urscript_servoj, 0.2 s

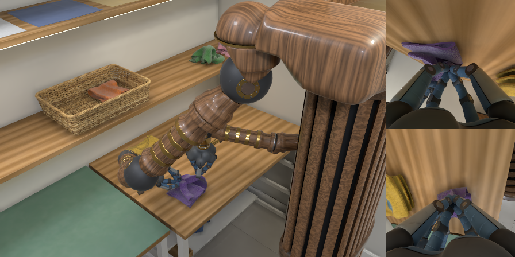R joints -31 -3 -3 102 -13 -91 -95, 509 -28 99, 24 -11 -97, -58 78 -23, 6, tips 0 -4 181, 8 6 182, -2 21 174, -5 8 181. L joints 42 42 -98 60 100 -65 -134, 576 60 55, -26 -67 -69, 68 37 -63, 4, tips 0 11 178, 16 -3 181, -1 -12 179, -5 0 177. Torso joints 580. Base. Camera -402 918 1196, 59 -59 -55, -72 -69 -3
servoj([-0.5386, -0.0496, -0.0552, 1.7795, -0.2298, -1.5871, -1.6571]) # right
rq_move(248) # right
set_thumb([0.000, -0.004, 0.181]) # right
set_index([0.008, 0.006, 0.182]) # right
set_middle([-0.002, 0.021, 0.174]) # right
set_ring([-0.005, 0.008, 0.181]) # right
servoj([0.7403, 0.7353, -1.7065, 1.0510, 1.7405, -1.1292, -2.3346]) # left
rq_move(250) # left
set_thumb([0.000, 0.011, 0.178]) # left
set_index([0.016, -0.003, 0.181]) # left
set_middle([-0.001, -0.012, 0.179]) # left
set_ring([-0.005, 0.000, 0.177]) # left
set_torso([0.580])
set_base([0.000, 0.000, 0.0000])

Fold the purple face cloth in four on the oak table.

servoj([-0.5904, -0.0683, -0.1082, 1.7893, -0.3603, -1.5910, -1.5691]) # right
rq_move(255) # right
set_thumb([0.000, 0.032, 0.154]) # right
set_index([-0.042, 0.000, 0.139]) # right
set_middle([0.000, -0.010, 0.152]) # right
set_ring([0.047, 0.000, 0.139]) # right
servoj([0.7413, 0.7369, -1.7071, 1.0505, 1.7359, -1.1246, -2.3332]) # left
rq_move(254) # left
set_thumb([0.000, -0.019, 0.155]) # left
set_index([-0.032, 0.000, 0.141]) # left
set_middle([0.000, 0.031, 0.142]) # left
set_ring([0.034, 0.000, 0.142]) # left
